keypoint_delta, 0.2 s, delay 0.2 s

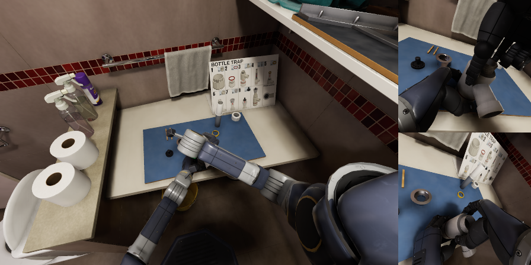R 22 599 364, 2 100 -3, 47 2 88, 52, tips 15 12 124, 24 78 125, 7 80 125, -10 43 56, -22 42 51. L 22 680 362, 74 55 40, 48 0 -88, 53, tips 15 -13 124, 24 -80 126, 6 -81 125, -10 -43 56, -22 -42 51. Base. Head -14 52. Camera 1520, 0 79 61, 100 0 0

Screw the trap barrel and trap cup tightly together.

R500500500507499513493499486t506537490i498482497m499481495r500499500l500500500 L500500501505500491494500510t500507500i500493500m500493500r500500501l501501501 B500500500 E501500
